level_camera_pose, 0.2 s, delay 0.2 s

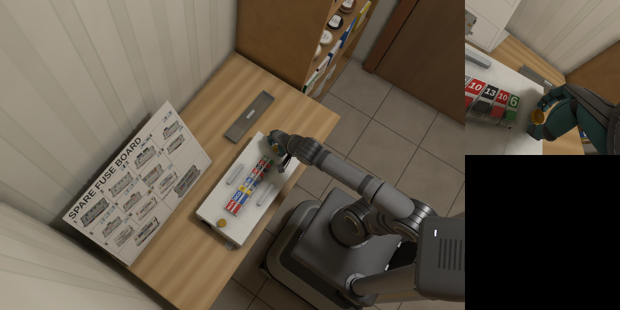R 173 1213 504, 0 100 0, -48 0 88, 35, tips 13 15 104, 19 63 105, 5 63 105. Base. Camera 1290, 2 93 37, 100 -3 0
R543803376500600500452500588035t500500500i500500500m500500500 B500500500

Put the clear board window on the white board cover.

R537791388500600499440501580018t501508500i500494499m500494499
